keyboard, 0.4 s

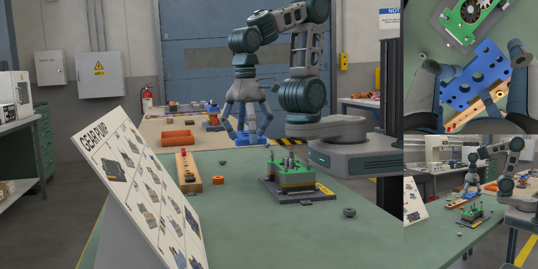R 117 187 1131, -2 100 1, -100 -2 -7, 50, tips 0 -33 156, 98 0 155, 0 36 157, -105 0 152. Base. Camera 1177, -1 16 99, 100 6 0

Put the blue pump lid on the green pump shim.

> d61 r9 s65 q1 x15 thumb 0 -1 2 ring 4 0 3
